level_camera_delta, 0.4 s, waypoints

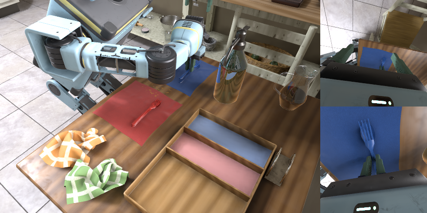R 133 650 900, 0 100 -1, 79 -1 -61, 13. L 177 464 1147, 0 100 0, 79 0 -62, 110. Base. Camera 1446, 0 71 71, 100 0 0

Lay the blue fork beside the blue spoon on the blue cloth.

R500502500500500500497 L500500500500500500500 B500500500
